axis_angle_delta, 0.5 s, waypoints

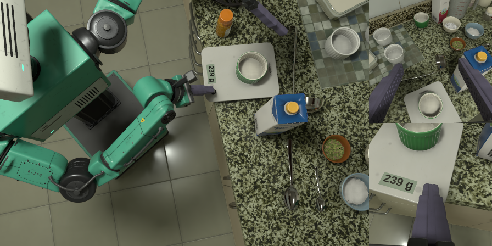R 313 333 59, 31 67 -68, 91 -42 0, 0. L 344 487 373, 70 36 -61, 52 -85 10, 80. Camera 453 115 974, -12 10 -99, 67 74 -1

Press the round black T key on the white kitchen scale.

right position: 0.6 1.2 -2.4; rotation: 0.95 -0.29 0.13 0.3
left position: 0.0 -0.1 0.0; rotation: 0.65 -0.69 -0.31 0.1
